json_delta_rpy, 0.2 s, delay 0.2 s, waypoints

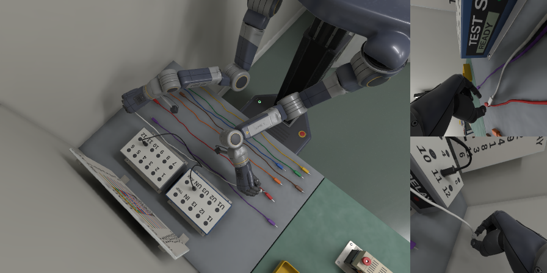R 654 -401 125, 15 -64 -76, 98 -2 20, 0, tips 18 36 124, 19 57 126, 7 45 62, -10 43 56, -22 42 51. L 549 185 44, -31 66 -68, -90 -43 0, 9, tips 15 -30 124, 15 -64 125, 6 -44 74, -10 -40 66, -22 -39 60. Base. Camera 765 182 1082, -22 -26 -94, -68 73 -5

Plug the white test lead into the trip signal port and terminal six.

{"right": {"position": {"x": 0.1, "y": 0.1, "z": 0.0}, "thumb": {"thumb_x": 2.8, "thumb_y": 17.2, "thumb_z": -6.1}, "index": {"index_x": 0.9, "index_y": -17.9, "index_z": -7.2}, "middle": {"middle_x": 0.0, "middle_y": 0.0, "middle_z": -0.1}, "ring": {"ring_x": -0.1, "ring_y": 0.3, "ring_z": -0.1}, "little": {"little_x": 0.5, "little_y": -0.5, "little_z": 0.0}}, "left": {"position": {"x": 2.4, "y": 3.1, "z": -24.6}, "rotation": {"roll": -0.1, "pitch": 0.0, "yaw": 1.9}, "grip": 0.09, "thumb": {"thumb_x": -0.4, "thumb_y": 0.0, "thumb_z": 0.2}, "index": {"index_x": -0.2, "index_y": -0.3, "index_z": -0.2}, "middle": {"middle_x": -0.1, "middle_y": 0.1, "middle_z": -0.6}, "ring": {"ring_x": -0.1, "ring_y": -0.2, "ring_z": -1.3}, "little": {"little_x": 0.2, "little_y": -0.3, "little_z": -0.3}}}
